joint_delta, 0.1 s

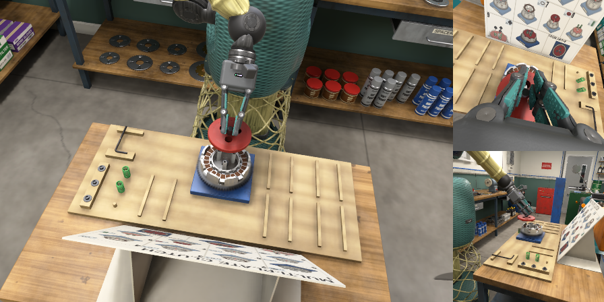R joints 155 16 48 129 -97 -47 -76, 632 34 170, 70 5 -71, 8 -100 1, 15. Torso joints 471. Camera 1171 104 752, -62 -8 -78, -23 97 8

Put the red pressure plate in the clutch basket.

R497498497495495502500493
